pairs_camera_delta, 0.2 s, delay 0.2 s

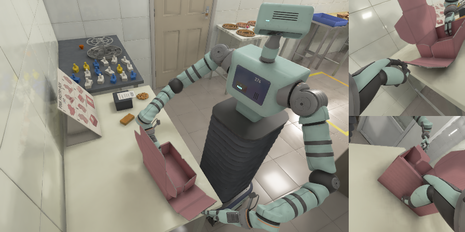R -95 202 1041, 0 81 59, 49 51 -71, 4, tips 12 40 102, 18 55 104, 4 57 104. L 164 396 770, -28 47 84, 96 12 26, 0, tips 28 -66 80, 24 -92 102, 5 -34 54. Base. Camera 871, 5 -74 -67

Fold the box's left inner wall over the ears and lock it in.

R: position x=+0 y=+10 z=+10 rotation rx=+0.8 ry=+0.0 rz=-0.2 grip=-4 thumb thumb_x=+5 thumb_y=+23 thumb_z=-13 index index_x=-1 index_y=-14 index_z=-5 middle middle_x=+0 middle_y=-6 middle_z=-2 | L: position x=-25 y=-45 z=-15 rotation rx=-6.2 ry=+9.2 rz=+11.9 thumb thumb_x=+0 thumb_y=+1 thumb_z=+0 index index_x=+2 index_y=-1 index_z=+0 middle middle_x=+0 middle_y=+0 middle_z=+0 | base forward=+0 left=+0 turn_left=+0.0
